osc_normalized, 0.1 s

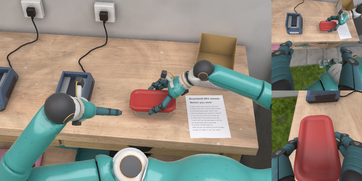R 467 188 950, -2 72 -70, 100 2 -2, 90, tips 0 -55 146, 12 53 146, -12 51 147. L 209 349 1178, 63 -15 -76, -11 -99 10, 126, tips 0 75 145, 12 -74 147, -12 -74 147. Camera -511 143 2047, 68 8 -73, 10 -99 -1

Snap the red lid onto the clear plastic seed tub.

[0.001, 0.000, -0.034, 0.000, 0.000, 0.000, -0.19, 0.000, 0.000, 0.000, 0.000, 0.000, 0.000, 0.000, 0.000, 0.000, 0.000, 0.000, 0.000, 0.000, 0.000, 0.000, -1.00, 0.000, 0.000, 0.000, 0.000, 0.000, 0.000, 0.000, 0.000, 0.000]
